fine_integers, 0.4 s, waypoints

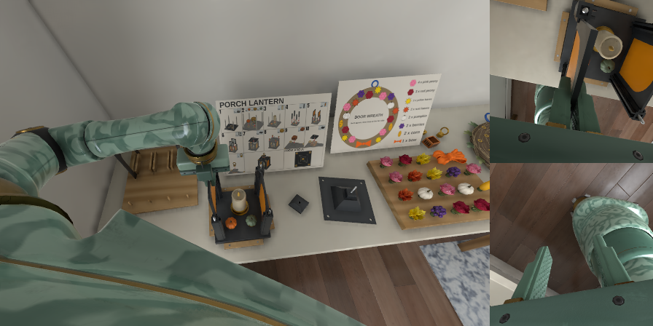R 123 -313 160, 1 -1 -100, -99 12 -1, 48. L 311 225 267, 0 0 -100, 50 -86 0, 4. Base. Head 24 55. Camera 92 29 753, 52 23 -82, 40 -92 0
12289,-31290,15960,-20788,23523,-160,4816,31105,22453,26725,-30311,-8208,26,446,0,0,0,4127,9644

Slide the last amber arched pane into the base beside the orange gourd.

12275,-31290,15960,-20787,23523,-164,4816,31004,22384,19340,-30325,-8201,-22,47,-7,11,-3,4133,9625
